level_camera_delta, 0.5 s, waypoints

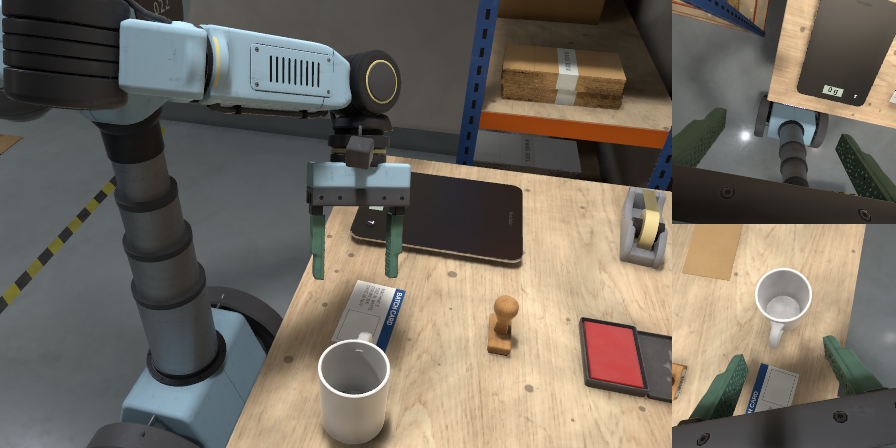R 21 442 494, -2 86 -51, -98 -13 -16, 76. L 126 244 979, 0 100 0, -25 0 -97, 110. Camera 1503, 0 61 79, 100 0 0

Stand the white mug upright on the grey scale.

R528553522479546487494 L500500500
